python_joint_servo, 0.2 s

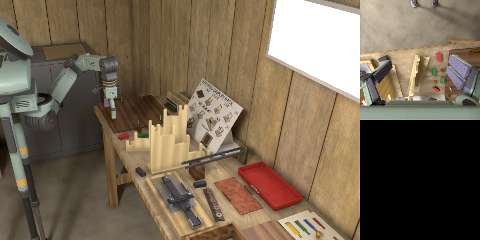R joints -57 114 58 118 53 104 107, 556 -69 233, 0 0 -100, 0 100 0, 120. Torso joints 609. Base. Camera 328 -1626 1051, 31 82 -48, 94 -33 4
arm.servo_j([-0.990, 1.994, 1.011, 2.054, 0.919, 1.810, 1.872])
arm.gripper.move(0.120)
torso.move(0.609)
base.move(0.000, 0.000, 0.000)

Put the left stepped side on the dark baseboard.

arm.servo_j([-0.966, 1.994, 1.024, 2.021, 0.950, 1.813, 1.905])
arm.gripper.move(0.080)
